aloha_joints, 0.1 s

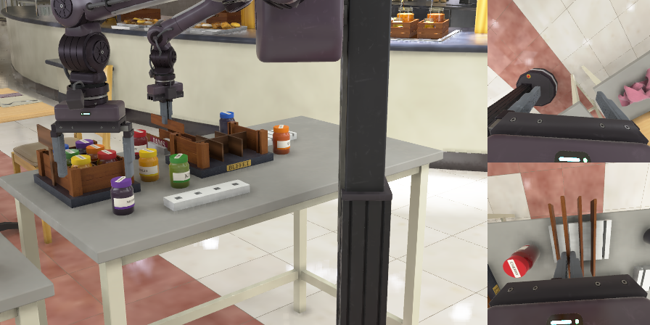R joints 71 60 -100 48 -63 10 -51, 478 -570 99, 1 0 -100, -74 -67 0, 5. L joints 119 81 -129 107 -79 1 -156, 401 421 244, 0 0 -100, 100 -2 0, 110. Torso joints 903. Base. Camera 45 1484 586, 8 -95 -29, -100 -8 -2
[2.073, 1.408, -2.246, 1.865, -1.376, 0.024, -2.728, 1.00, 1.240, 1.043, -1.751, 0.832, -1.098, 0.180, -0.884, 0.04, 0.903, 0.000, 0.000, 0.000]

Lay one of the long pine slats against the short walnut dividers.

[2.073, 1.407, -2.245, 1.864, -1.376, 0.024, -2.728, 1.00, 1.300, 1.146, -1.700, 0.990, -1.190, 0.111, -0.753, 0.00, 0.903, 0.000, 0.000, 0.000]
